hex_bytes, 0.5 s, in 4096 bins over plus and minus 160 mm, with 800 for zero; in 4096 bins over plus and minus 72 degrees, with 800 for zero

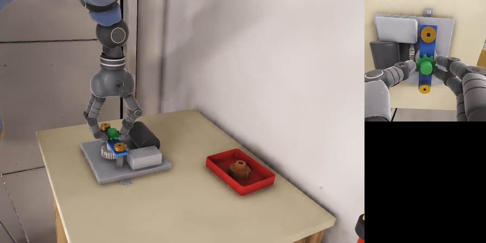R -153 428 811, 0 100 1, -88 0 -47, 38, tips 0 -31 176, 15 29 178, -15 30 178. Camera 1371, 3 43 90, 100 -8 0

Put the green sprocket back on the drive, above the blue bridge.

8027F5748800800800C5280081381680083A80980084780D
